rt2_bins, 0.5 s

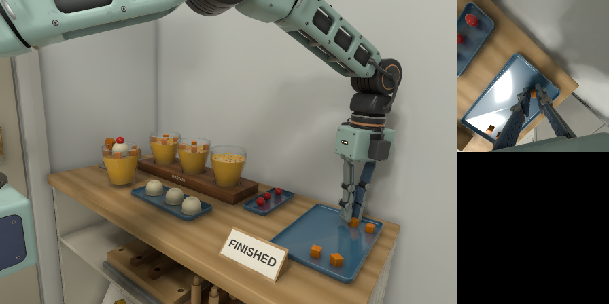R 624 -309 34, 0 0 -100, 84 -54 0, 15. Base. Camera -2 -445 298, 77 59 -25, 62 -78 6

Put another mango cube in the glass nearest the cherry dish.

0 127 134 160 128 128 119 231 128 128 128
